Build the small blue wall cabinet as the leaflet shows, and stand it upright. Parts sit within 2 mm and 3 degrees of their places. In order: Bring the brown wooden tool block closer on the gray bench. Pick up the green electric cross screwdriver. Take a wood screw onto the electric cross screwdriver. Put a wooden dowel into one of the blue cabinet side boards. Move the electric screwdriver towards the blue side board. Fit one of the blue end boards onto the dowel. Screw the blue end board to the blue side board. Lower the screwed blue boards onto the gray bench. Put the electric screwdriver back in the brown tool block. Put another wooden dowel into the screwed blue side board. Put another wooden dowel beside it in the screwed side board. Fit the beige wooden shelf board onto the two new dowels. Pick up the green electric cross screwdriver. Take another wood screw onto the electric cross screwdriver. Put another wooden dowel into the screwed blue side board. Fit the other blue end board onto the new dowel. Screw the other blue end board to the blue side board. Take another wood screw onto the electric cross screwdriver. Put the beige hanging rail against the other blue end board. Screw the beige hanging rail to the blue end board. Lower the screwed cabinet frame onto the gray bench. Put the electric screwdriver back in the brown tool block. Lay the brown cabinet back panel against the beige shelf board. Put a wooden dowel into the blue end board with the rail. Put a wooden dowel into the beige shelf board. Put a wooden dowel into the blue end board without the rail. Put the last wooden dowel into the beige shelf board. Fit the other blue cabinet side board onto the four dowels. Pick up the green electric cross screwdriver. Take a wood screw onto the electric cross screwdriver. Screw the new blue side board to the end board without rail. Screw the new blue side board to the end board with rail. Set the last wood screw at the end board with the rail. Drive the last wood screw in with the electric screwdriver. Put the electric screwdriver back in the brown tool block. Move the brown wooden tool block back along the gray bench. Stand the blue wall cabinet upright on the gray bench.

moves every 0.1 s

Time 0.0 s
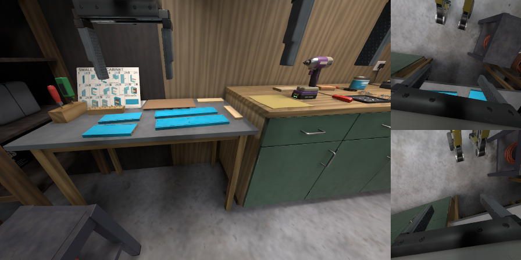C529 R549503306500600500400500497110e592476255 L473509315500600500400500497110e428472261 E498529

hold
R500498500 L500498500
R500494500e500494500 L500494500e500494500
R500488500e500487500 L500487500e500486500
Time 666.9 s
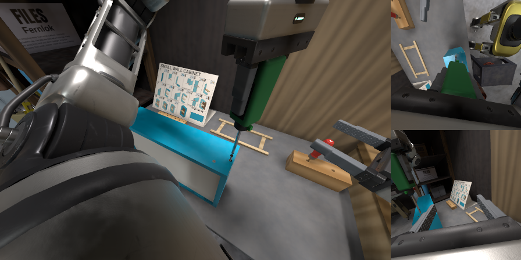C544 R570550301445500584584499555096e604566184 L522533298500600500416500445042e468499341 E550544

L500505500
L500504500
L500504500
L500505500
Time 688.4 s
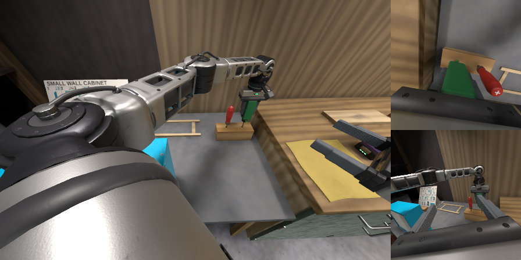C544 R570550301445500584584499555096e604566184 L562598378500600500400500499042e502535339 E550544

L500508500
L500504500
hold
L500500500500500500526
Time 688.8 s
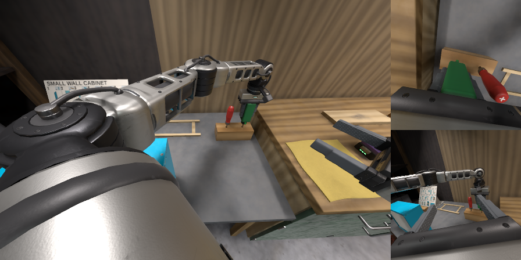C544 R570550301445500584584499555096e604566184 L562600378500600500400500499042e502537339 E550544

hold
hold
hold
L500498500
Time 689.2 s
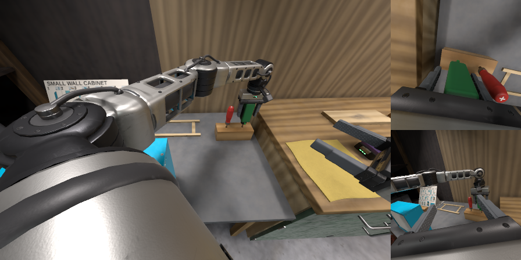C544 R570550301445500584584499555096e604566184 L562600378500600500400500499068e502537339 E550544

L500488500
L500475500
L500460500
L499450500499499499503
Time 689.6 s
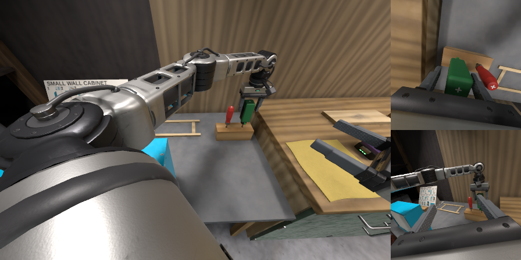C544 R570550301445500584584499555096e604566184 L562590378500600500400500499068e501532340 E550544

L492452499499496497500
L484462499499492495507
L475478499498486492500
L470490499496481488506e439496517
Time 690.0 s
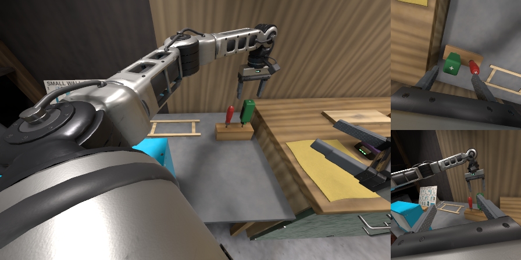C544 R570550301445500584584499555096e604566184 L556574378508600499401507487078e488525345 E550544

L468499499495480486500e435504513
L470503498495480485507e437509507
L474507498495480484500
L477509498494480484506
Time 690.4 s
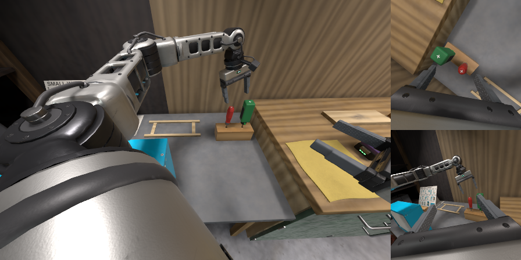C544 R570551301445500584584499555096e604566184 L543575378530595499413527458091e461528348 E550544

L479512499493481484500
L481516500492482484506
L484519500492483484500
L486521500491483484506
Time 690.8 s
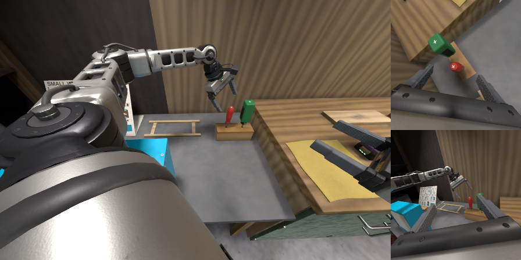C544 R570551301445500584584499555096e604566184 L535581377552585500437539433103e442533345 E550544

L489523500489483484500
L491526500488484484500
L493528500487485484500
L495530501486485485500
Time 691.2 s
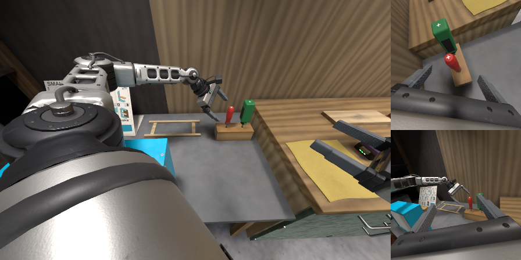C544 R570551301445500584584499555096e604566184 L532591377568573502461538416109e432536340 E550544

L498532502485485487500
L500533502484485488500
L503535501482486490500
L506534501481487493500
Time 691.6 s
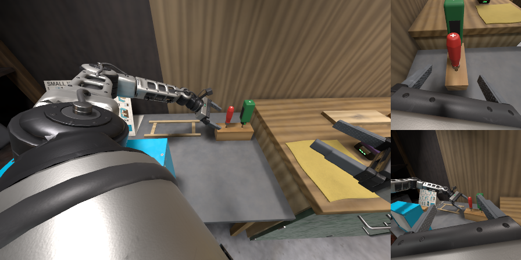C544 R570550301445500584584499555096e604566184 L531606378582558503491519402109e433542340 E550544

L508528501483489495500
L506519500488492497500
L503510500493496499500
hold
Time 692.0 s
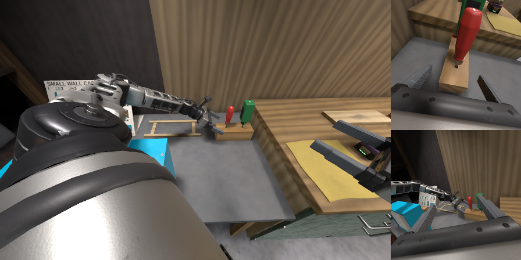C544 R570550301445500584584499555096e604566184 L534615378584554502503500400109e437548341 E550544

hold
hold
hold
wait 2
L504506500
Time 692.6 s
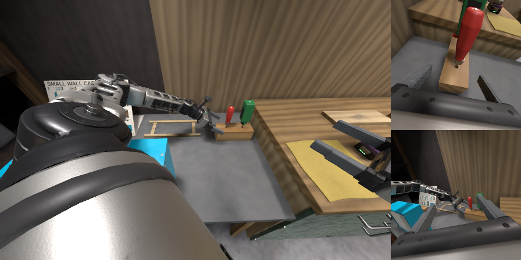C544 R570551301445500584584499555096e604566184 L534616378584554502503500400109e437548341 E550544

L508513500
L513520500
L516523501501500500500
L517522500e520514502
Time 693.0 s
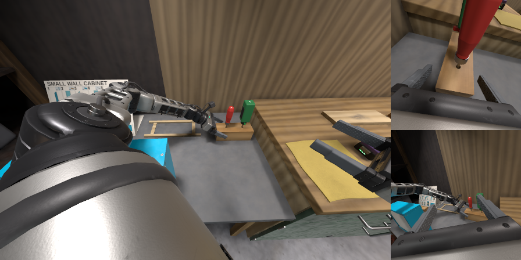C544 R570550301445500584584499555096e604566184 L540624378584554502503500400109e443554341 E550544

L516518500
L513511501
L509507500
L504503500
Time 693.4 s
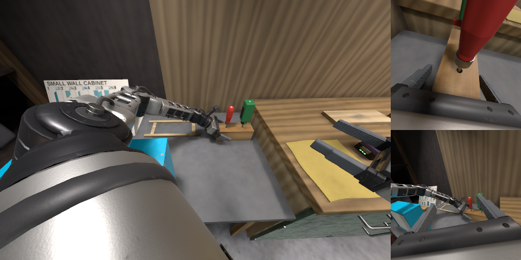C544 R570550301445500584584499555096e604566184 L545628378584554502503500400109e450558342 E550544

hold
hold
L500500500500500500460
L500500500500500500460
L500500500500500500460
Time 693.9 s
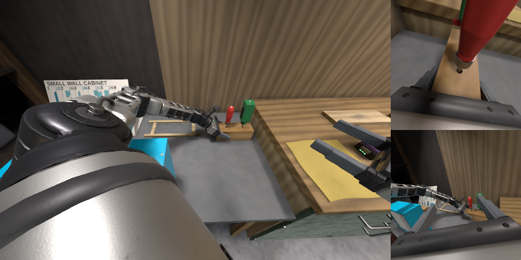C544 R570550301445500584584499555096e604566184 L545629378584554502503500400079e450558342 E550544

L500500500500500500460
L500500501500500500490
L500500501500500500490
L500500501500500500490
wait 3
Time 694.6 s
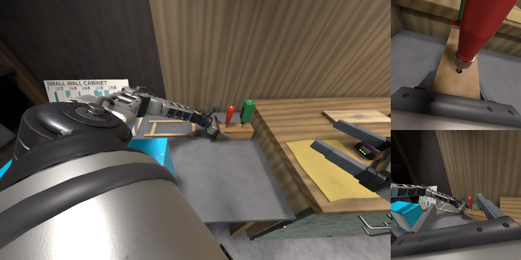C544 R570550301445500584584499555096e604566184 L545629378584554502502500400070e450558342 E550544

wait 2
L499496501
L499491500
L498483500
L498475500
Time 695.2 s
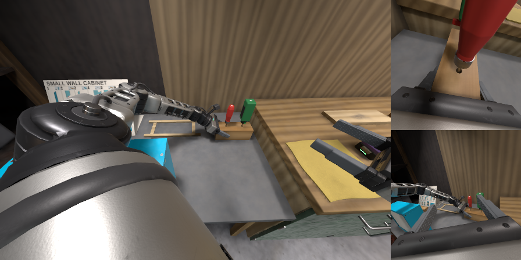C544 R570550301445500584584499555096e604566184 L543626378582557502502500400070e449555342 E550544

L496467500501502497500
L490461498500504497500
L484457498500505497500
L480456497500506497500
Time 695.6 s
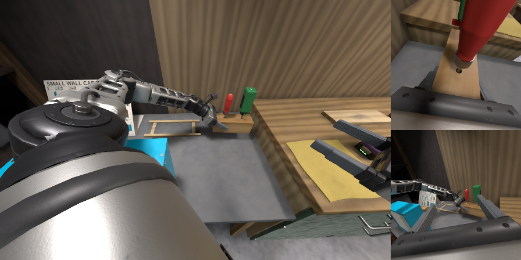C544 R570550301445500584584499555096e604566184 L538611377583556497496500400070e442546343 E550544

L475459496500508498500
L472460496500508498500
L469462496500509497500
L468465496500510497500
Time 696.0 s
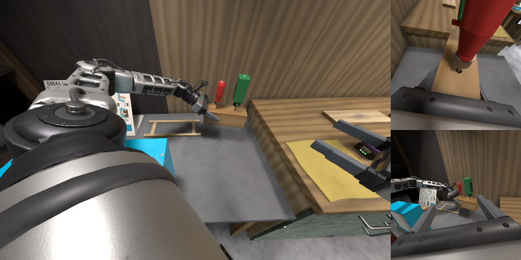C544 R570550301445500584584499555096e604566184 L525596376581557486483500401070e431538339 E550544

L473471497500508497500
L481479498499505497500
L491488498499503497500
L497494500
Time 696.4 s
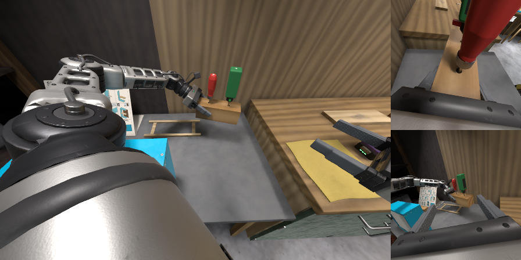C544 R570550301445500584584499555096e604566184 L518590375581556480476500403070e426535337 E550544

L500496500
hold
L500496499499500497500
hold
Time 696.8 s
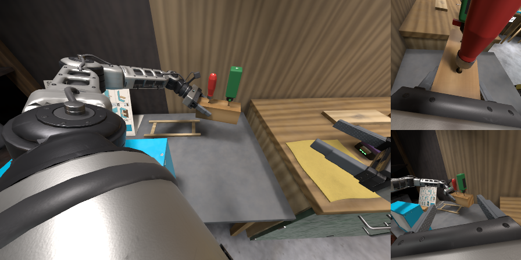C544 R570550301445500584584499555096e604566184 L518589375581555480476500403070e426535337 E550544

hold
L500497499500500497500
hold
B500500503
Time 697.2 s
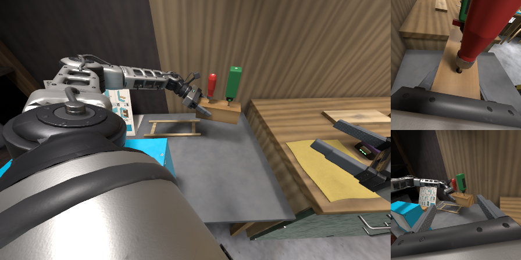C544 R570550301445500584584499555096e604566184 L518590375581555480476501403070e426535337 E550544

B500500511
B500500523
L499496500 B500500536
L498496500 B500500547
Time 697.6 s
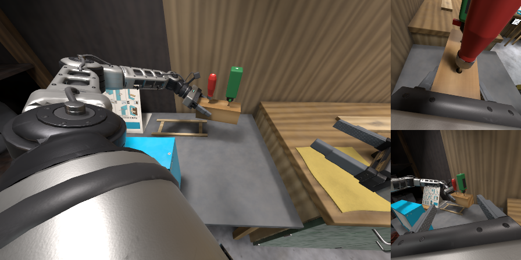C544 R570550301445500584584499555096e603566182 L518590375581555480476501403070e428535338 E550544

R499499500 L498496500 B500500557
B500500565
R499500500 B500500571
B500500575
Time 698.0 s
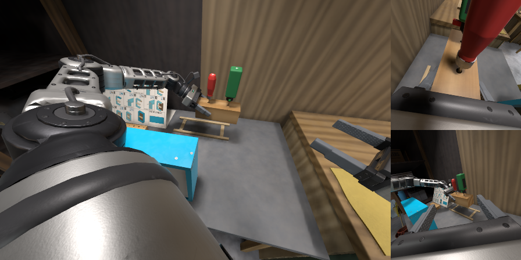C544 R570550301445500584584499555096e604566184 L518590375581555480476501403070e426535336 E550544

R499500499 L499496499 B500500578
L499496499499500498500 B500500578
B500500576
B500500572
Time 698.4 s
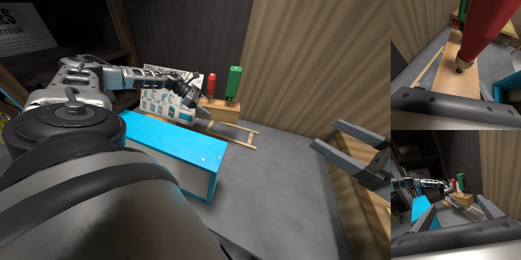C544 R570550301445500584584499555096e603566181 L518589375581555480476500403070e429535338 E550544

B500500567
B500500559
B500500549
L501497499 B500500538
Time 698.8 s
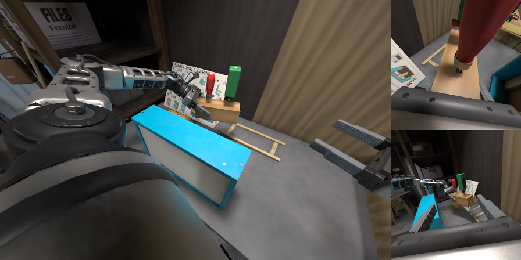C544 R570550301445500584584499555096e604566184 L518589375581555480476500403070e426535336 E550544

R501499498 L502497499499500498500 B500500527
B500500514
R501500498 L502496499
hold
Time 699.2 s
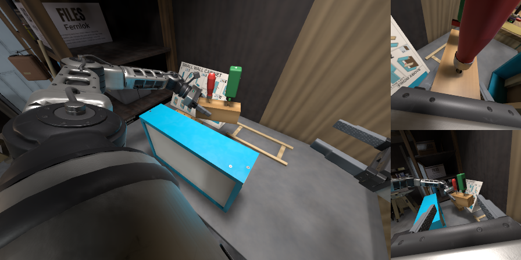C544 R570550301445500584584499555096e604566184 L518590375581555480476499403070e426535337 E550544

hold
hold
L499496499500500497500
hold
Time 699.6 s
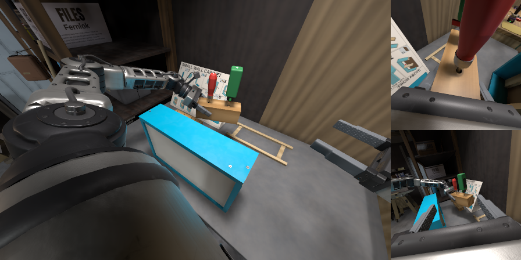C544 R570550301445500584584499555096e604566184 L518589375582554480476500403070e426535337 E550544

hold
hold
L491499503
L481501508499501497500
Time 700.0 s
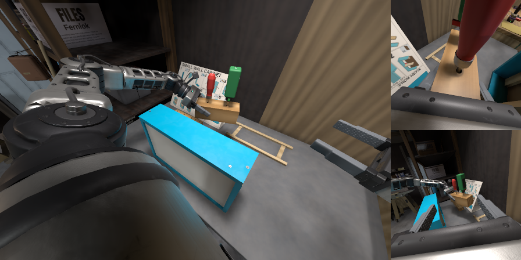C544 R570550301445500584584499555096e603566184 L516590376582554480476500403070e426535337 E550544

L469502514
L462503517
L459503519499498498500
L459503519499497498500
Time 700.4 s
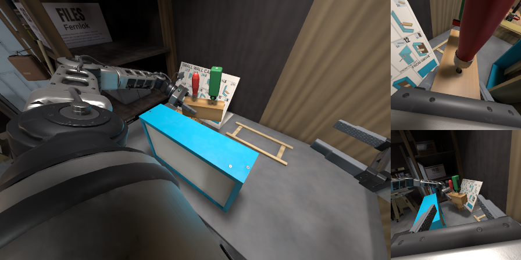C544 R570550301445500584584499555096e604566184 L500593384582553480476499403070e424535335 E550544

L459502519500496498500
L458501519500494498500
L458500520500492498500
L458500520499491499500
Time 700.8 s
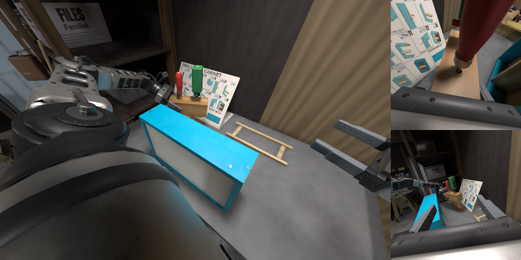C544 R570550301445500584584499555096e604566184 L482594392584553488486500401070e423535334 E550544

L459500520499489499500
L460499521500486498500
L462499520500485498500
L464499519500484498500
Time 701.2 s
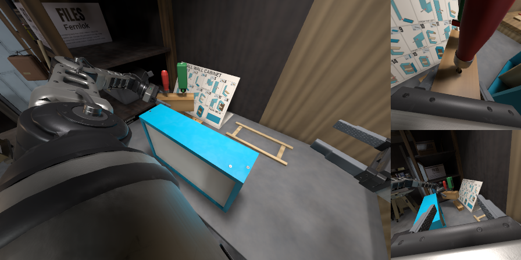C544 R570550301445500584584499555096e604566184 L467596400585553502503499400070e422535333 E550544

L468500518500484498500
L471500516500484498500
L474500515500484499500
L477500514500484499500
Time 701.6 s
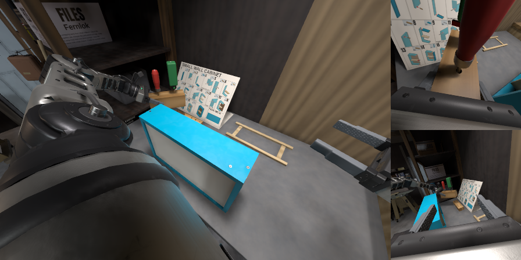C544 R570550301445500584584499555096e604566184 L454597407582554522527498404070e420534332 E550544

L479502513500484498500
L481504512501484498500
L483506512501484498500
L484507511501484498500
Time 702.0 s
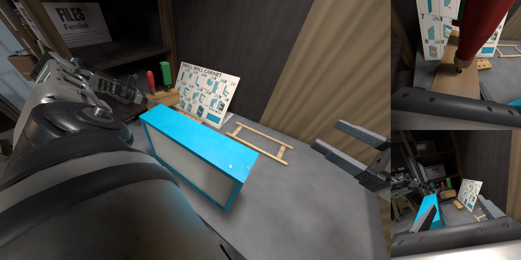C544 R570550301445500584584499555096e604566184 L445601414573554543552498415070e418532331 E550544

L485512511501484499500
L487517511501484499500
L489526510501486498500
L490532509501488498500
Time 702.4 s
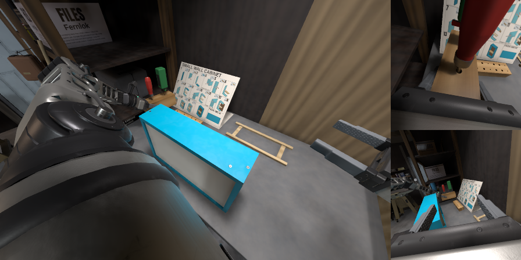C544 R570550301445500584584499555096e604566184 L439612419561554558570497429070e419535332 E550544

L493534508501491499500
L496532506501494499500
L499523503
L500512501e512517503
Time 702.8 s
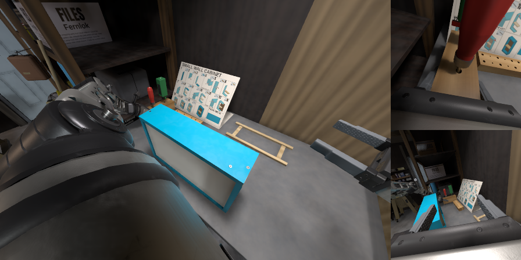C544 R570550301445500584584499555096e604566184 L438625420557555562575497434069e427548335 E550544

L499505500e509510501
L500503500e506509499
L500504499e505508497
L500504499500500500500e503507498
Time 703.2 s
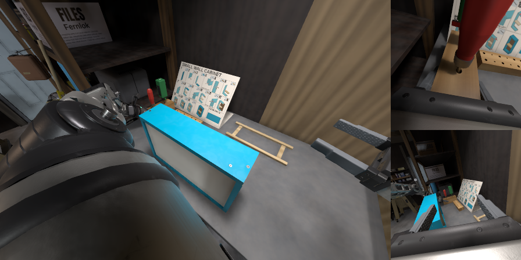C544 R570550301445500584584499555096e604566184 L438627421557552563575498434070e430553335 E550544

L500504499
hold
hold
hold
hold
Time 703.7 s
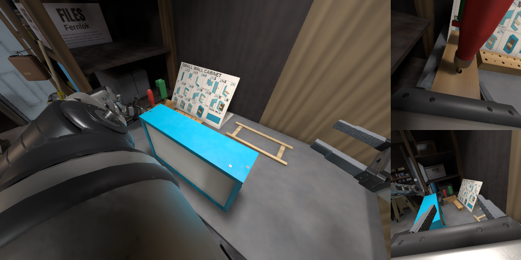C544 R570550301445500584584499555096e604566184 L438628421557551564575499434070e430555335 E550544

L500498500499500498500
hold
hold
hold
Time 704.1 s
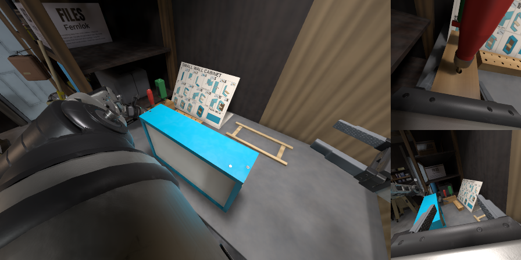C544 R570550301445500584584499555096e604566184 L438628421558551563575497434070e430555335 E550544

R506500494 L500499499500500499540
R514500488 L500501500501500501500
R523500481
R529499477
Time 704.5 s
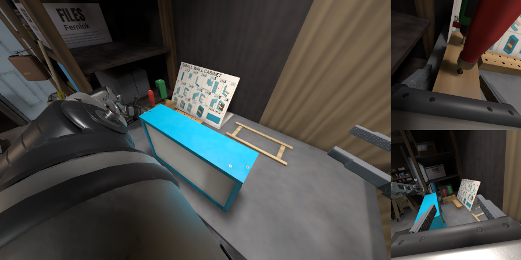C544 R577550295445500584584499555096e603567180 L437628421558551564575499434110e430555335 E550544

R532500474
R532500474
R531500474
R530499475
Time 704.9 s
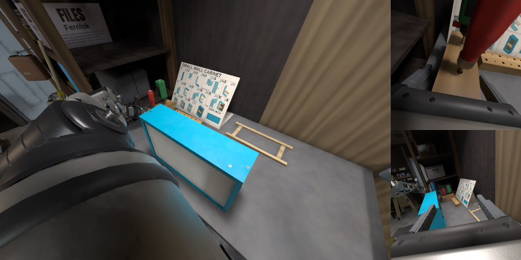C544 R591550284445500584584499555096e601566171 L438628421558551564575498434110e430555335 E550544

R525499480
R517500486
R508500493
R503500498 L500499499500500501500
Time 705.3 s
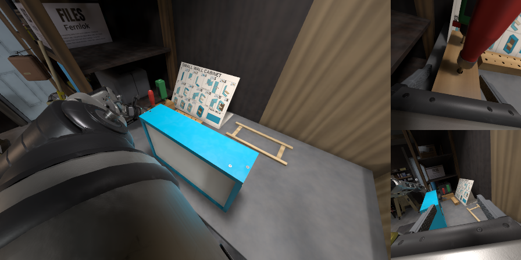C544 R597550278445500584584499555096e601564167 L438628421558551564575499434110e430555335 E550544

L496494496499500503500
L492487491
L486477484499500501500
L483469479
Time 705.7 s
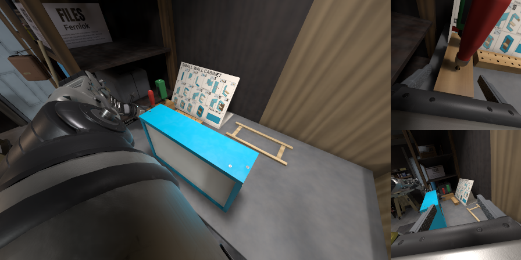C544 R597550278445500584584499555096e601564167 L433621416556554563575500434110e424544334 E550544

L480464478500498500500
L481464479500496499500
L485463484499489498500
L492464488497482498500
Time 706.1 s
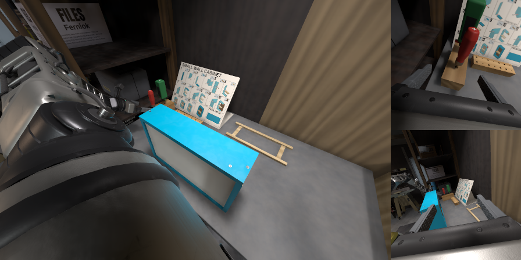C544 R597550278445500584584499555096e601564167 L426605409548553569583498444110e413524325 E550544

L503466490494479499500
L512470491492479500500
L516478493491483501500
L517485494492488501500
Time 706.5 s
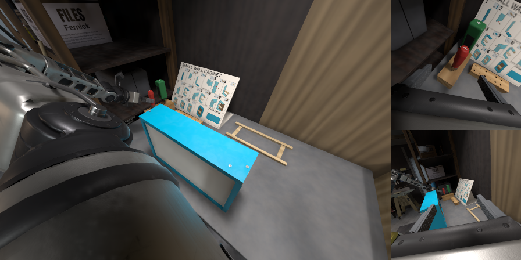C544 R597550279445500584584499555096e601564167 L430594406529560574594494467110e405512312 E550544

L519488494492490501500e482520478
L526486492490488501500e490518489
L532481490488485502500e498510500
L541478487487484502500e505508512
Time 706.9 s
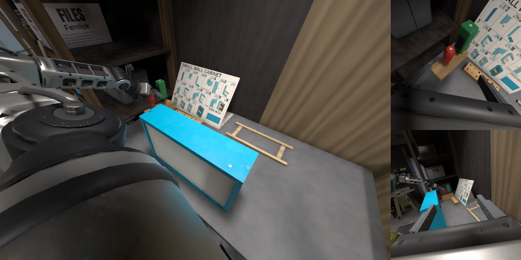C544 R597550278445500584584499555096e601564167 L443586402513573568599493489110e400519307 E550544

L546476484486482503500e512508524
L550476481485482504500e520511535
L552477477485482504500e527514541
L552478474487483504500e536518545
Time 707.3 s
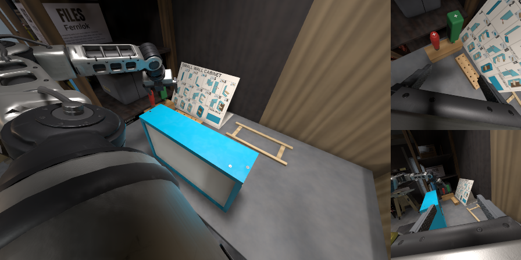C544 R597550278445500584584499555096e601564167 L464576393493585552599498516110e408524320 E550544

L552479471488483504500
L552479468489484504500
L546482469490486504500
L533487477493490503500e540510526
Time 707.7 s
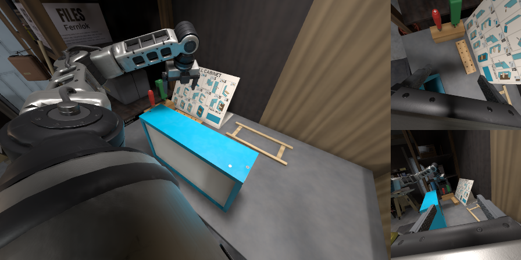C544 R597550278445500584584499555096e601564167 L483568382480590538593506535110e427532337 E550544

L522492483496494502500e528503515
Re500500500 L518494486497495502500e522498511
Re500500499 L519494486497495502500e521490509
Re500500499 L521492483496494502500e521480508
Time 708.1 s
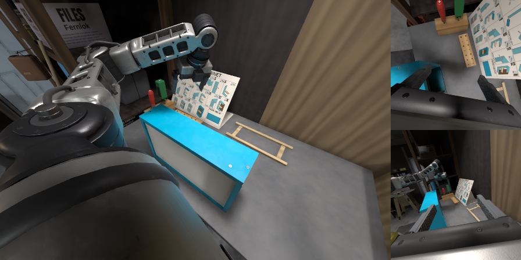C544 R597550278445500584584499555096e601564167 L493564374473591531589511544110e437531343 E550544

L523491479497493502500e523474507
L526489475497493502500e526471506
L532487466497491502500e535467505
R500500500 L538484458497489502500e542462502
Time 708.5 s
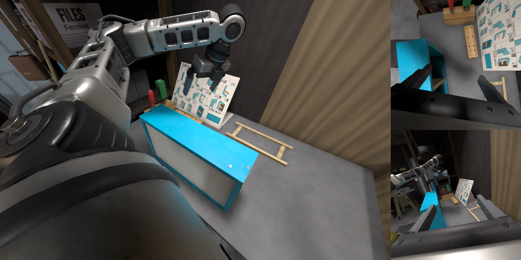C544 R597550278445500584584499555096e601564167 L505559361467592523582516554110e449519345 E550544

L540484452497488502500e546459497
L539486449498488502500e546457490
L536488447499489502500e544456484
L533490445500490500500e542465482
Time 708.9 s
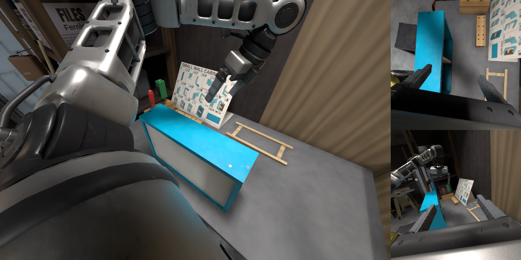C544 R597550278445500584584499555096e601564167 L521553340461591515572519567110e469501342 E550544

L530494443501491499500e539477484
L527500441502492498500e537485484
L524505440503493496500e535488484
L520511439504494495500e533491483
